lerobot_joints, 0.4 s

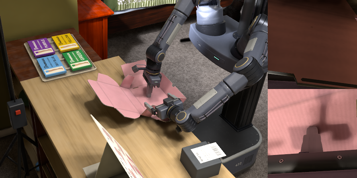R joints -40 80 -33 75 25 34 22, 541 24 731, 11 3 -99, -22 -97 -6, 0. L joints 35 83 29 49 20 80 62, 577 154 802, -6 -97 -24, 99 -4 -10, 109. Torso joints 513. Base. Camera 1367 1221 1870, -42 -68 -61, -87 50 4
{"right_j1.pos": -39.6, "right_j2.pos": 80.1, "right_j3.pos": -32.6, "right_j4.pos": 75.1, "right_j5.pos": 24.6, "right_j6.pos": 33.5, "right_j7.pos": 22.2, "right_grip.pos": 0, "left_j1.pos": 34.7, "left_j2.pos": 82.8, "left_j3.pos": 28.7, "left_j4.pos": 49.0, "left_j5.pos": 19.6, "left_j6.pos": 79.9, "left_j7.pos": 61.6, "left_grip.pos": 99, "t1.pos": 513.3, "forward.pos": 0.0, "left.pos": 0.0, "turn_left.pos": 0.0}

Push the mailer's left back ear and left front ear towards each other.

{"right_j1.pos": -39.3, "right_j2.pos": 80.9, "right_j3.pos": -32.3, "right_j4.pos": 75.0, "right_j5.pos": 24.7, "right_j6.pos": 33.2, "right_j7.pos": 22.1, "right_grip.pos": 0, "left_j1.pos": 37.0, "left_j2.pos": 80.2, "left_j3.pos": 29.0, "left_j4.pos": 55.7, "left_j5.pos": 19.4, "left_j6.pos": 77.0, "left_j7.pos": 58.2, "left_grip.pos": 99, "t1.pos": 512.6, "forward.pos": -0.1, "left.pos": 0.0, "turn_left.pos": 0.0}
